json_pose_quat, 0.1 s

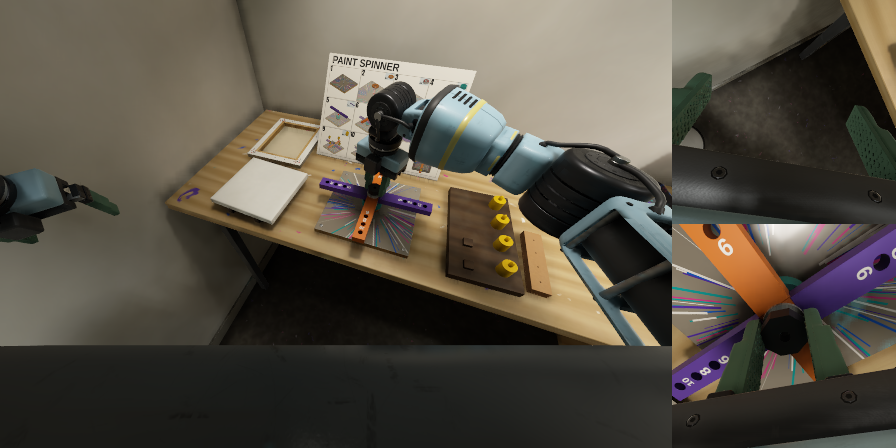R 596 -103 88, 1 0 -100, -66 -75 -1, 33. L 405 461 191, 38 22 -90, 51 -86 0, 110. Base. Head 0 53. Camera 163 0 505, 60 0 -80, 0 -100 0
{"right": {"position": [0.596, -0.103, 0.088], "rotation": [0.003, -0.935, 0.355, -0.003], "gripper": 0.033}, "left": {"position": [0.405, 0.461, 0.191], "rotation": [0.057, -0.941, -0.256, -0.215], "gripper": 0.110}, "base": [0.000, 0.000, 0.000], "head": [0.000, 0.924]}

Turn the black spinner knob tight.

{"right": {"position": [0.595, -0.103, 0.088], "rotation": [0.005, -0.820, 0.573, 0.002], "gripper": 0.028}, "left": {"position": [0.404, 0.461, 0.191]}}
